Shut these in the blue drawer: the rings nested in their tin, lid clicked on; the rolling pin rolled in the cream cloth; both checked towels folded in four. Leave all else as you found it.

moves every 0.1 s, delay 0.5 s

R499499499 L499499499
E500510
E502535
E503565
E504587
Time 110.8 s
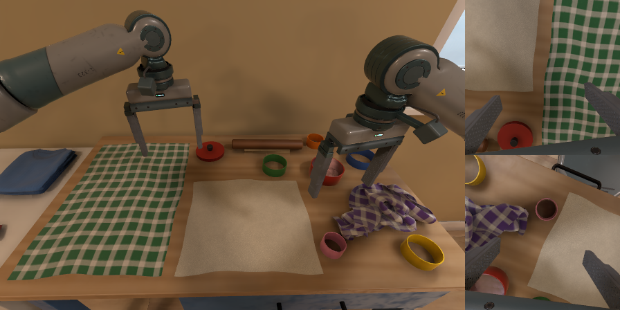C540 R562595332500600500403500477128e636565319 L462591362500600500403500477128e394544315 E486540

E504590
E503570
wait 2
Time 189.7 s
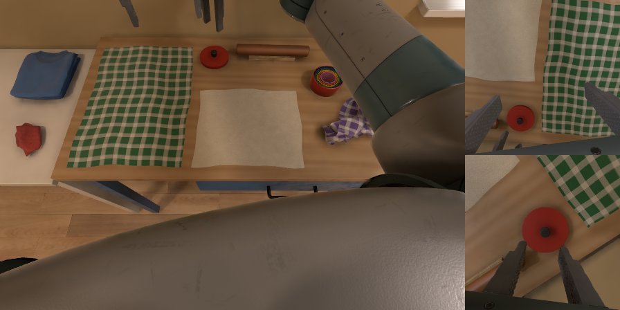C566 R484626424500600500429500571050e536559355 L465582368500600500402500479128e397535322 E487566

hold
R502499497
hold
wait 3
L500500499
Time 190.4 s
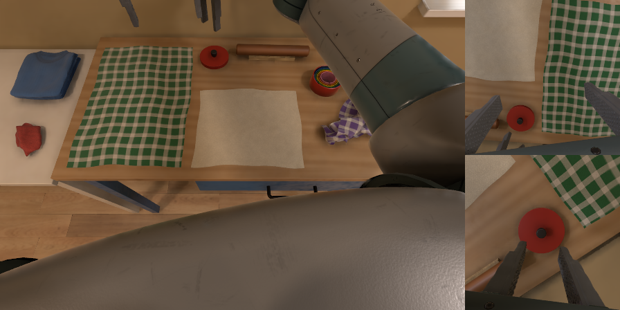C566 R483626424500600500429500571050e534559355 L465582368500600500402500479128e397535322 E487566

R501504498e492504498 L500504499e502507501
R501511498e492512498 L500512499e502515501
R501521498e492521498 L501521499e502524501
R501528498e492528498 L501529499e501530501
R501531498e492530498 L501531499e501532501
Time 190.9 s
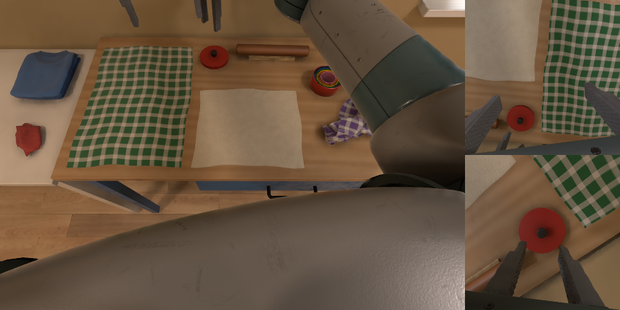C566 R483626424500600500429500571050e535559355 L465582368500600500402500479128e397535322 E487566

R501531497e492530498 L500531499e501533500
R501529497e492528498 L500529498e501531500
R501526497e493526498 L500526498e501529500
R501522497e493524498 L501522498e502526500
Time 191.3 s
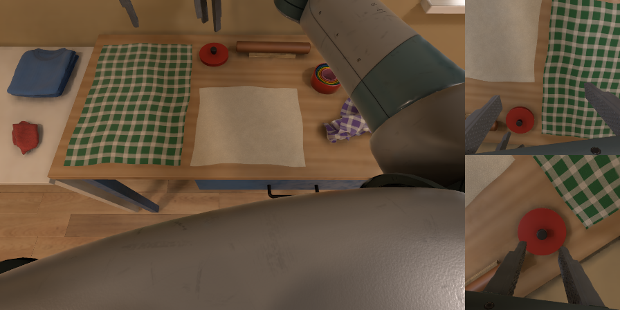C566 R483626424500600501429500571050e535559355 L465583368500600500402500479128e397536322 E487566

R501515498e493520499 L501515499e502520501
hold
hold
hold
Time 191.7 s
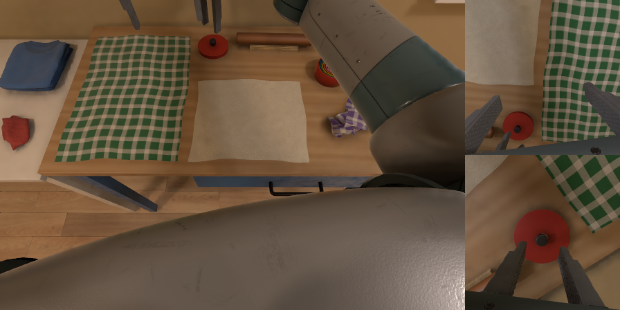C566 R483628424500600500429500571050e534558355 L465584368500600500402500479128e396536322 E487566

R501499497
hold
L500500499
R501500498500500500497
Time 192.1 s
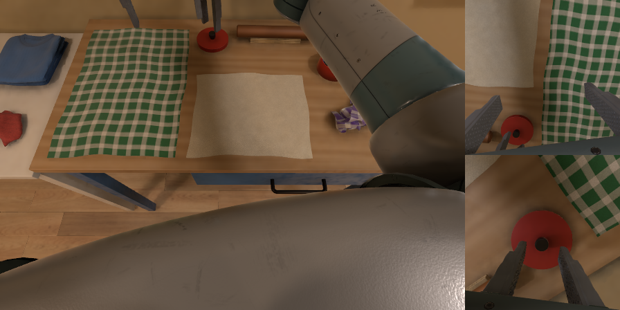C566 R483626424500600500429500571050e535559355 L465583368500600500402500479128e397536322 E487566

R501503498
R501507498500500500497
R501512497
R501516497500500500496
R501519497
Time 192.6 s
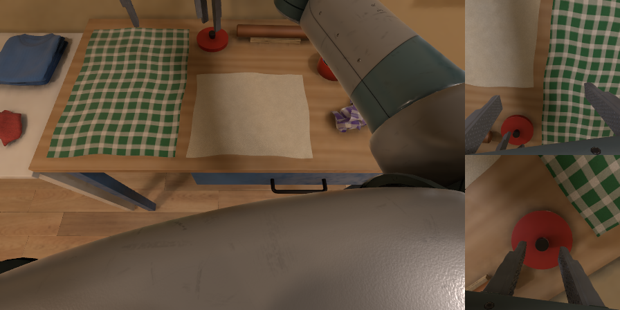C566 R483626424500600500429500571050e535559355 L465583368500600500402500479128e397536322 E487566

R501519498
R501517498
R501514498
hold
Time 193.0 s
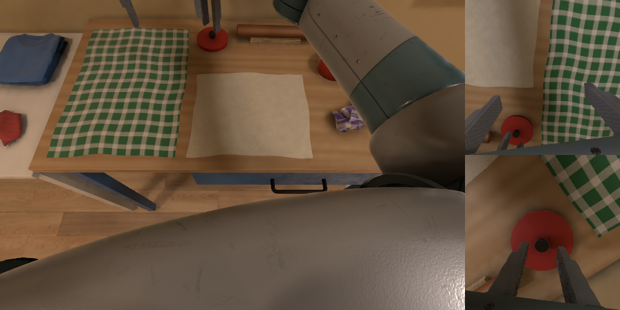C566 R483629424500600500429500571040e534561355 L465583368500600500402500479128e397536322 E487566

R501504498500500500497
R501500498500500500497
R501500497500500500493
hold
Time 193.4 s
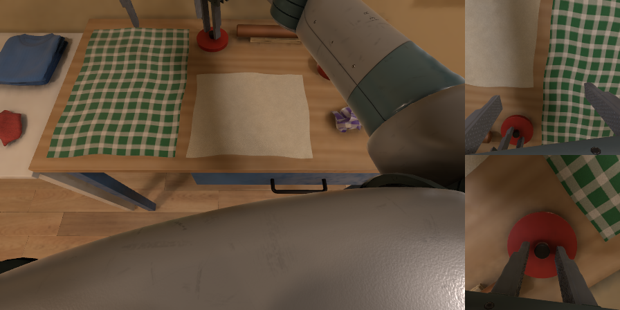C566 R483635424500600500429500571040e533564354 L465583368500600500402500479128e397536322 E487566

R501500497500500500490
hold
R501500498500500500490
R501500498500500500490
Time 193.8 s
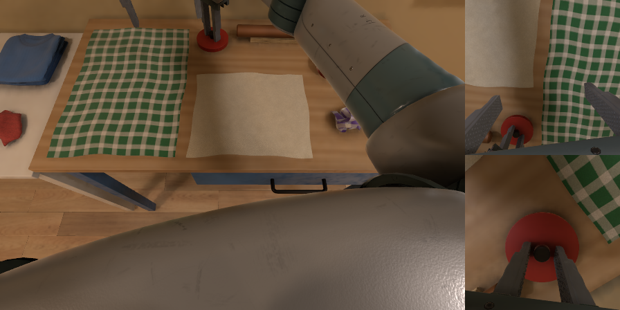C566 R483637424500600500429500571030e532564354 L465583368500600500402500479128e397536322 E487566

R501500498500500500490
hold
hold
hold
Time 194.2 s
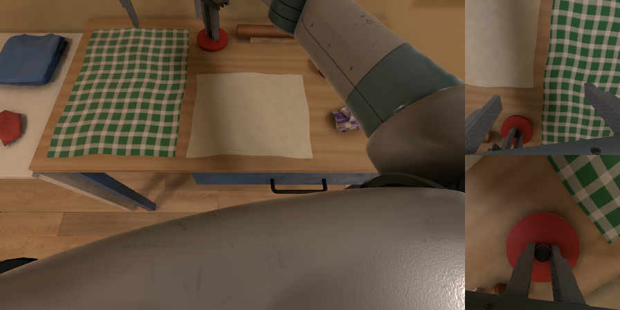C566 R483637424500600500429500571023e533564354 L465583368500600500402500479128e397536322 E487566

R501498498
R501494498
R501488497
R501480497
R502472497
R503465496
R509460495
R517459492
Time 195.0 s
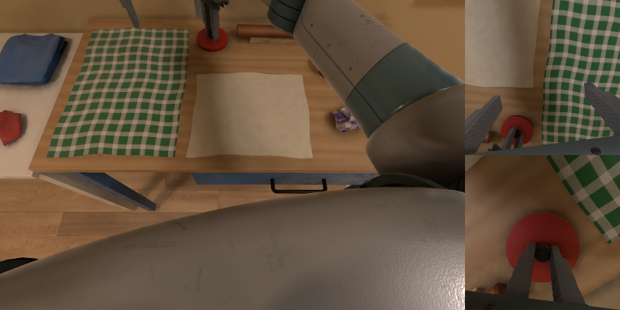C566 R483636424500600500429500571022e533563354 L465583368500600500402500479128e397536322 E487566

R530465488
R541474484
R549486482
R552494481
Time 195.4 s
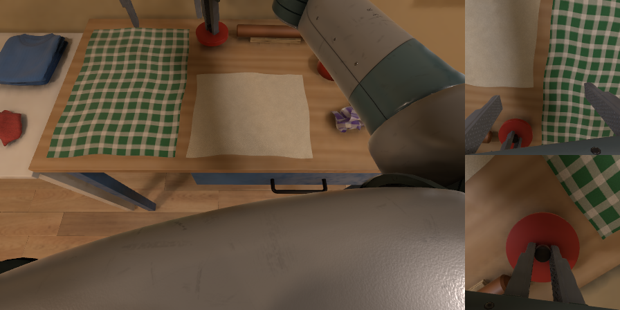C566 R484627424500600500429500571022e536559355 L465583368500600500402500479128e397536322 E487566

R553498480
R553499480
R553499481
R553499481
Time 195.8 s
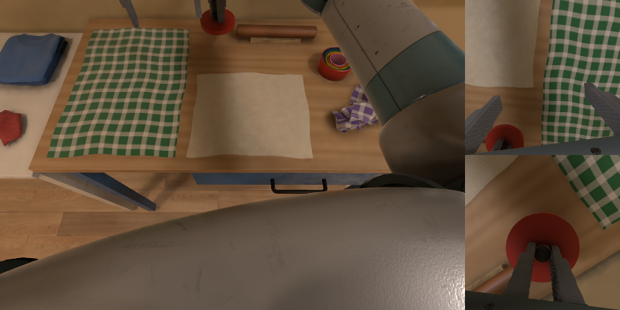C566 R493617421500600501429500571022e554557358 L465583368500600500402500479128e397536322 E487566

R553500481
R553499480
R553499481
R553499481
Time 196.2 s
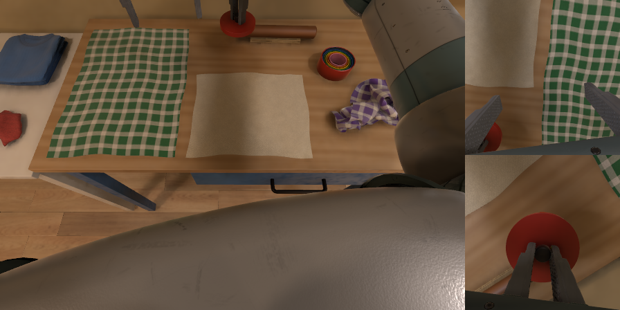C566 R510616415500600501429500571022e574559356 L465583368500600500402500479128e396536322 E487566

R552499481
R552499481
R552499481
R552498481
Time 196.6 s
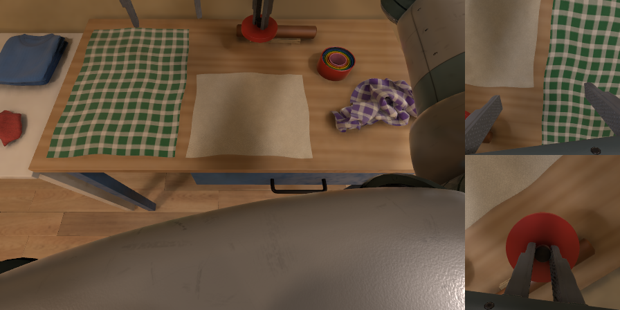C566 R527616409500600501429500571022e592560352 L465583368500600500402500479128e396536322 E487566

R552498481
R552498481
R552499481
R551499481
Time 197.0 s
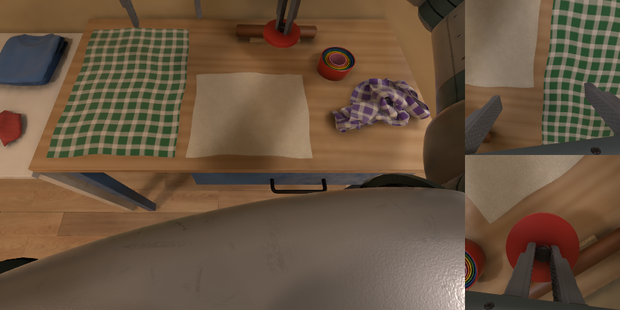C566 R544616404500600500429500571022e608561345 L465583368500600500402500479128e396536322 E487566

R551499481
R549499482
R544502484
R536507486
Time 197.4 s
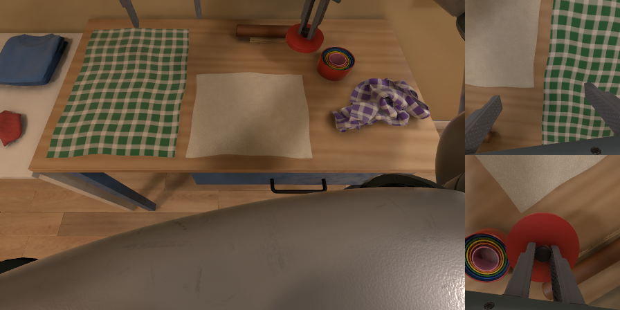C566 R561616398500600500429500571022e622560336 L465583368500600500402500479128e396536322 E487566

R524512491
R514516494
R506515497
R502511498
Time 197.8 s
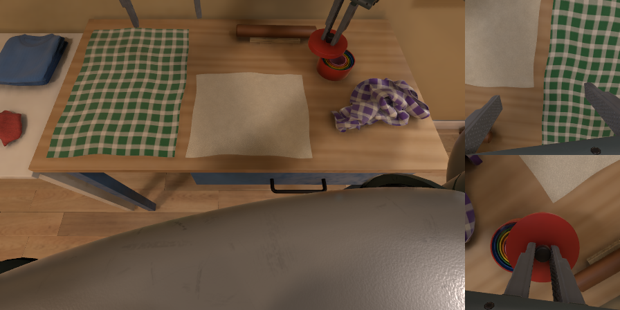C566 R577617392500600500429500571022e633559326 L464583368500600500402500479128e396536322 E487566

R500506499
hold
hold
hold
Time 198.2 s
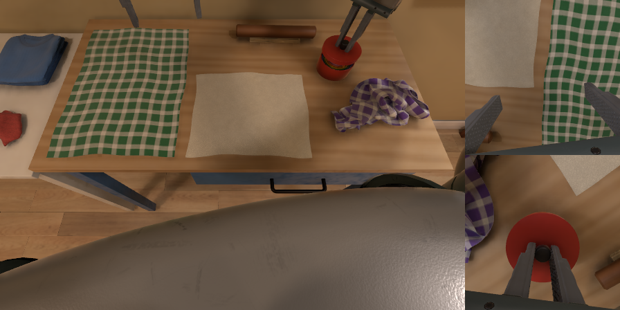C566 R585621390500600500429500571022e637561322 L464583368500600500402500479128e396536322 E487566

hold
hold
R499498499
R498498499
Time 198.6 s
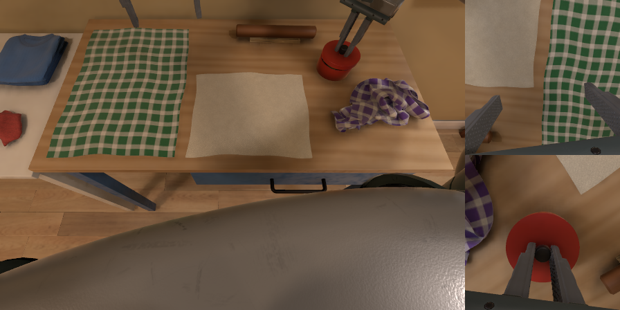C566 R586623390500600500429500571022e637561322 L464583368500600500402500479128e396536322 E487566

R497498500
hold
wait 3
R500500499
R500501499
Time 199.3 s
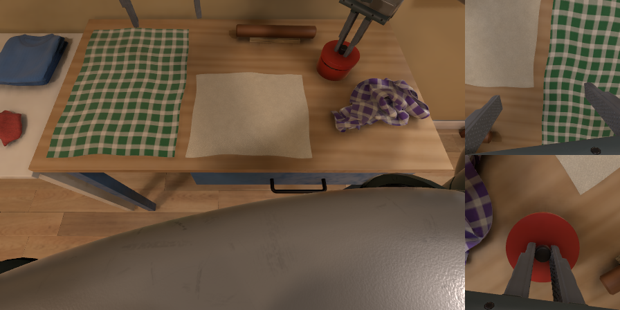C566 R585623390500600500429500571022e637561322 L464583368500600500402500479128e396536322 E487566

R500504499
R500505499
R500506499
R500506499
R499505499
R499504499
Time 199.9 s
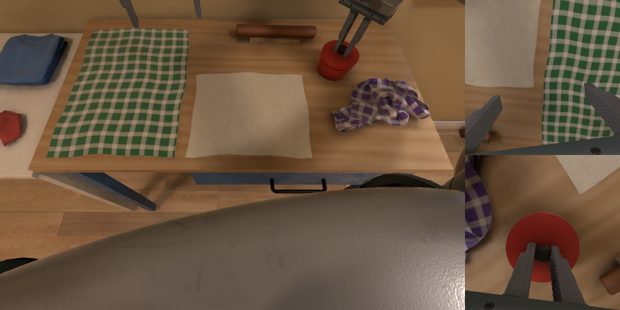C566 R585624390500600500429500571022e637561322 L464583368500600500402500479128e396536322 E487566

R499502498
hold
hold
R500499499
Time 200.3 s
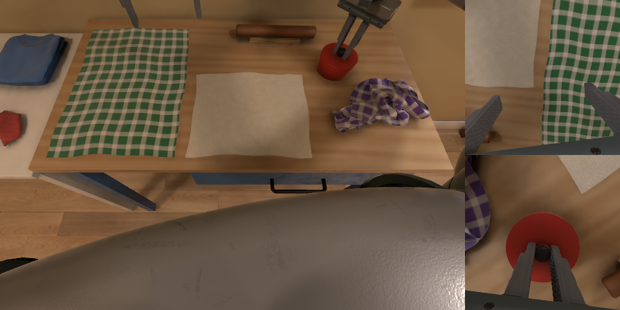C566 R586626390500600500429500571022e637562322 L464583368500600500402500479128e396536322 E487566

hold
hold
R499500499
hold
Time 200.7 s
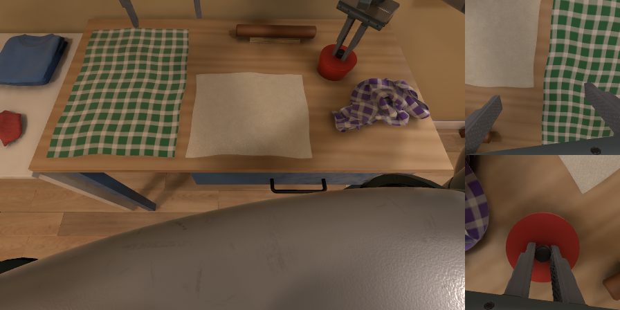C566 R585627390500600500429500571022e637563322 L464583368500600500402500479128e396536322 E487566

R499501499
R499502499
R499503498
R499504498
hold
R499505499
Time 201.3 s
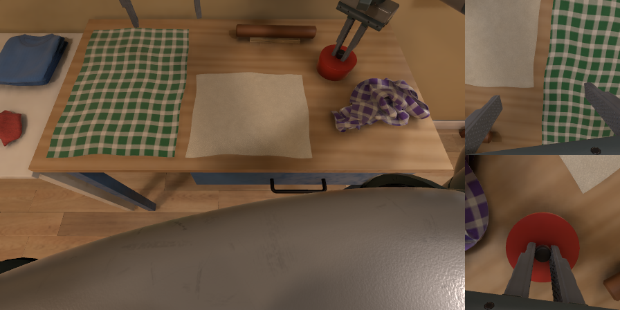C566 R585628390500600500429500571022e637563322 L464583368500600500402500479128e396536322 E487566

hold
hold
R500507499
R500508498
R500509498
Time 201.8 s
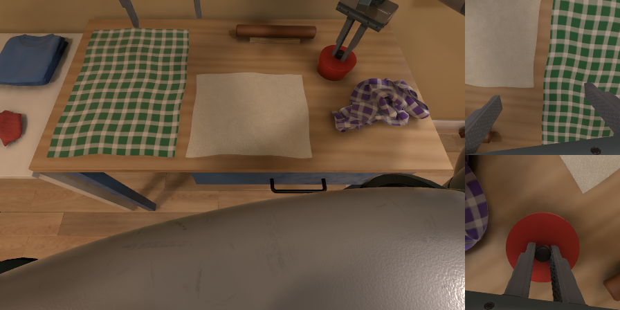C566 R586628390500600500429500571022e637563322 L464583369500600500402500479128e396536323 E487566

R500510499
R499511499
R499512499
hold
hold
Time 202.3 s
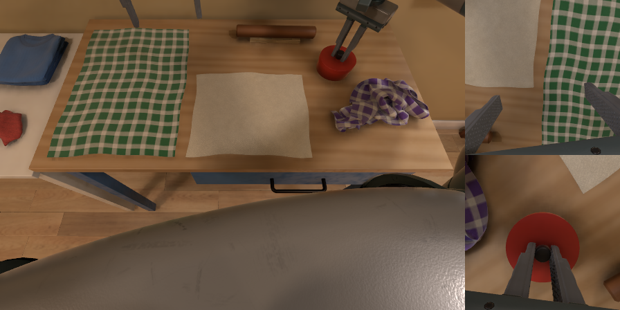C566 R586628391500600500429500571022e637563323 L465583369500600500402500479128e396536323 E487566

R500511498
R500509498
R500506498
R500503498
R499499498
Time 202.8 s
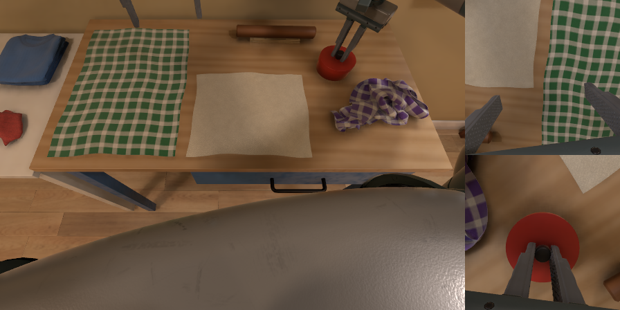C566 R586629391500600500429500571022e637563323 L465583369500600500402500479128e396536323 E487566

R499496499
R499493499
R499490499
R499488498
R499490498
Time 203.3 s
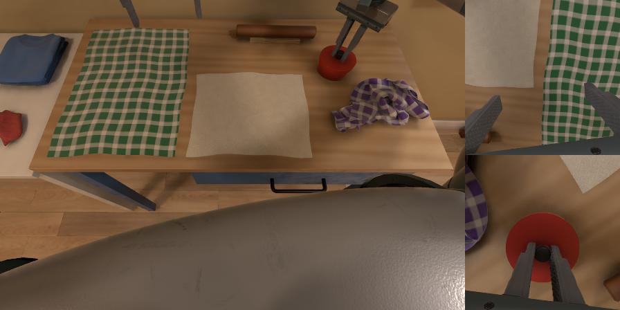C566 R586628390500600500429500571022e637563322 L465583369500600500402500479128e396536323 E487566

hold
hold
R499497499
hold
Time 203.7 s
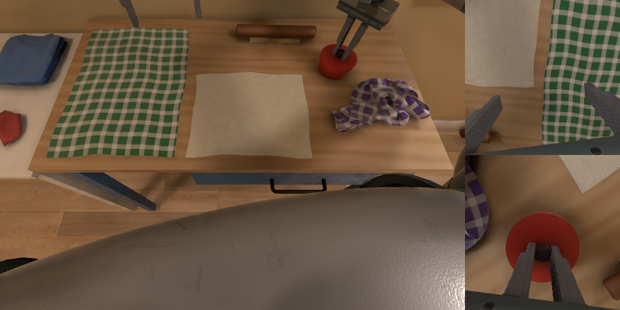C566 R585627390500600500429500571022e637563322 L464583368500600500402500479128e396536322 E487566

hold
hold
hold
R500499499
R500501499
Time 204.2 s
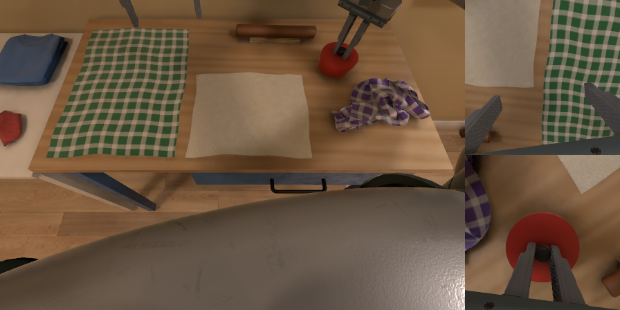C566 R585625390500600500429500571022e637562322 L464583368500600500402500479128e396536322 E487566

R500503499
R499505499
R499505499
R499504498
hold
R499501498500500500510
R500499499500500500504
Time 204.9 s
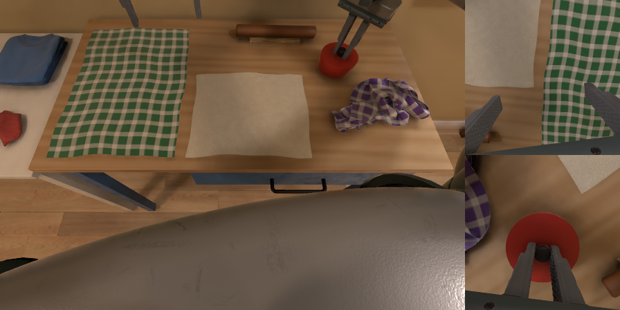C566 R586626390500600500429500571022e637562322 L464583368500600500402500479128e396536322 E487566

R499499499500500500516
hold
hold
hold
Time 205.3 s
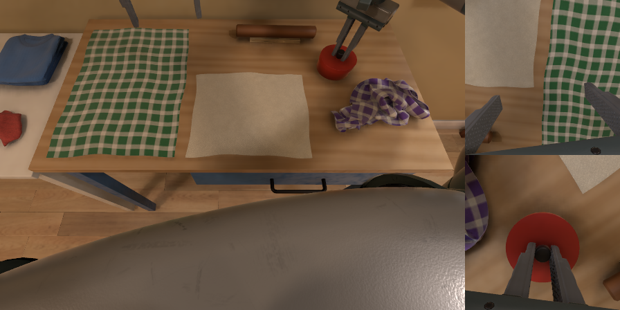C566 R585628390500600500429500571022e637563322 L464583368500600500402500479128e396536322 E487566

hold
hold
R500495499 L498500497500498500500
R500490499 L496501496500496500491e496495497
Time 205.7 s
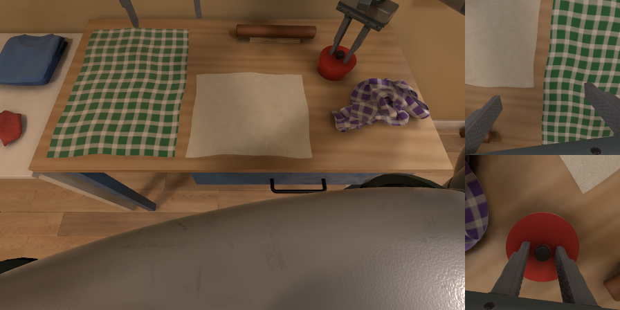C566 R585628390500600500429500571040e637563322 L464583368500600500402500479128e396536322 E487566

R500480499 L492502493500492500500e492487494
R498471499 L489502491501489500490e486483490
R493462503501501500500 L485503488501484500500e483488489
R487459509500503500507 L482505485500481499490e481495489
R477466518500509500500 L480507484500479499500
R468477525500516500505 L479508484500478499490
R461487530500520500500 L479508484500477500500
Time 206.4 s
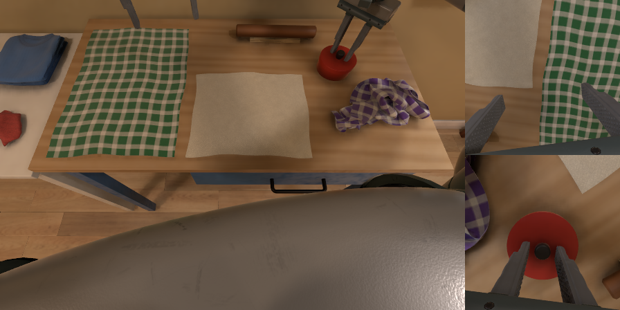C566 R586624390500600500429500571040e637561322 L463583367500600500404500473109e393532320 E487566

R459494532500523500506 L480507483500477500490
R458497533501523500500 L480506483499477500500
R459498533501524499506 L480506483499478500490
R458498533501523499500 L480507483500478500500
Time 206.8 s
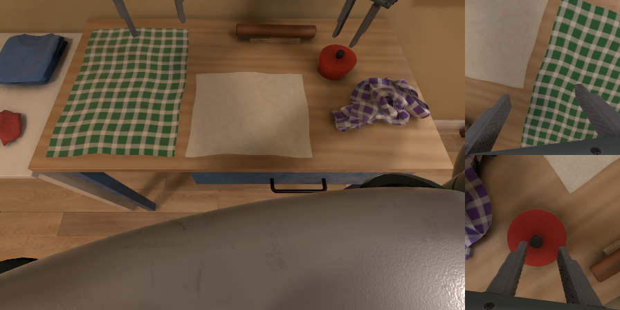C566 R581613394500600500433500575052e631558329 L458585363500600500411500454089e386531317 E487566

R458498534501523500505 L479507483500478500490
R458500533501523500500 L479507483500477500500
R458503532501524500500 L479507483500477500490
R460510531501524500500 L480507483500478500500
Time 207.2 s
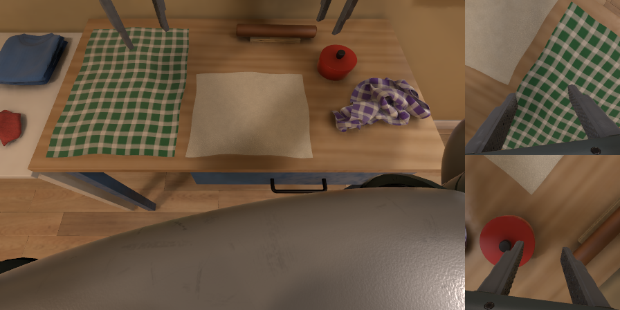C566 R568611405500600500454500589064e618559339 L451587358500600500426500433069e380532312 E487566

R462517528501522500500 L481507483500478500493
R468523523501516500500 L482506485500480500500
R475525517 L485505487500482500500
R483521511 L489503490500487500500
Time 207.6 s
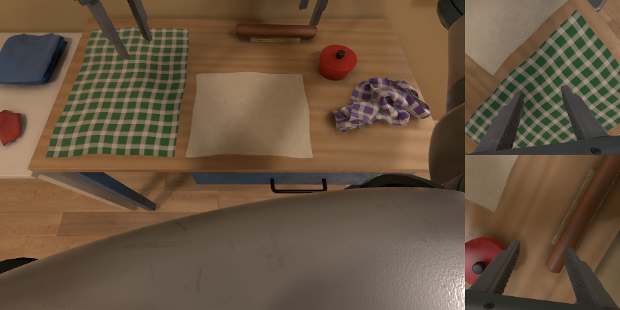C566 R555611416500600499479501598069e602558348 L445590353500600500445500416049e373533307 E487566

R489515507 L493502492499491500500
R494509503 L496501495
R497504501501500500500 L498500497500498500497
L499499498500499500497
